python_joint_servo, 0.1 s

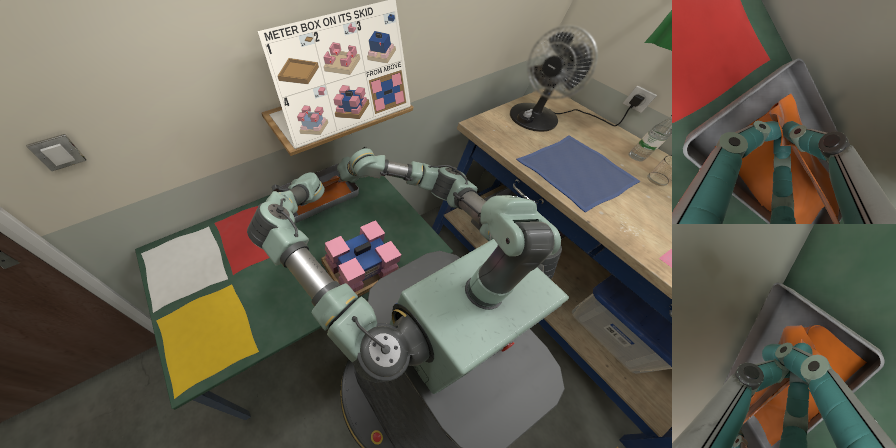R joints 71 18 -68 77 62 -91 -98, 723 -95 96, 65 0 -76, -76 0 -65, 17, tips 0 12 140, 0 -15 142, 22 6 134. L joints 99 14 -126 75 -130 51 68, 728 104 77, 64 0 -77, 77 -1 64, 1, tips 0 7 148, 7 -6 148, -7 -6 148. Torso joints 323. Base. Camera -51 368 993, 51 -29 -81, -50 -87 0
right.servo_j([1.232, 0.309, -1.191, 1.351, 1.082, -1.588, -1.702])
right.gripper.move(0.017)
right.move_thumb(0.000, 0.012, 0.140)
right.move_index(0.000, -0.015, 0.142)
right.move_middle(0.022, 0.006, 0.134)
left.servo_j([1.735, 0.251, -2.201, 1.306, -2.272, 0.893, 1.188])
left.gripper.move(0.001)
left.move_thumb(0.000, 0.007, 0.148)
left.move_index(0.007, -0.006, 0.148)
left.move_middle(-0.007, -0.006, 0.148)
torso.move(0.323)
base.move(0.000, 0.000, 0.000)

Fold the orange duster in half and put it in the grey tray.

right.servo_j([1.228, 0.315, -1.189, 1.358, 1.112, -1.607, -1.699])
right.gripper.move(0.042)
right.move_thumb(0.000, 0.023, 0.130)
right.move_index(-0.030, -0.017, 0.118)
right.move_middle(0.025, -0.014, 0.122)
left.servo_j([1.735, 0.256, -2.202, 1.313, -2.254, 0.898, 1.172])
left.gripper.move(0.000)
left.move_thumb(0.000, -0.004, 0.142)
left.move_index(-0.005, 0.003, 0.140)
left.move_middle(0.006, 0.003, 0.140)
